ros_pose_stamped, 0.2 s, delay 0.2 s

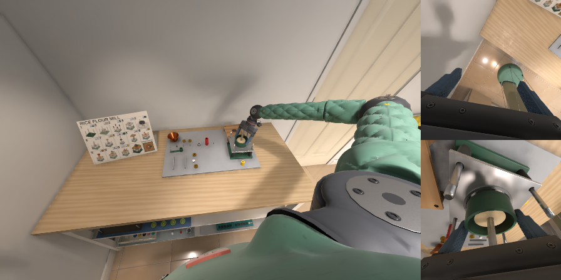R 654 -532 131, -9 46 -88, -98 -18 0, 89. L 588 555 633, 0 0 -100, 0 -100 0, 110. Base. Head -26 45. Camera 134 -37 810, 63 -31 -71, -44 -90 0
right_pose: {position: {x: 0.6537, y: -0.5322, z: 0.1312}, orientation: {x: -0.746, y: 0.621, z: 0.185, w: 0.153}}
right_gripper: {position: 0.0892}
left_pose: {position: {x: 0.5883, y: 0.5549, z: 0.6334}, orientation: {x: -1.000, y: 0.000, z: 0.001, w: 0.000}}
left_gripper: {position: 0.1100}
base: {forward: 0.0000, left: 0.0000, turn_left: 0.000}
head: {pan: -0.457, tilt: 0.779}

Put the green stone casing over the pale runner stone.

right_pose: {position: {x: 0.6540, y: -0.5331, z: 0.1250}, orientation: {x: -0.746, y: 0.620, z: 0.186, w: 0.157}}
right_gripper: {position: 0.0792}
left_pose: {position: {x: 0.5887, y: 0.5549, z: 0.6333}, orientation: {x: -1.000, y: 0.000, z: 0.001, w: 0.000}}
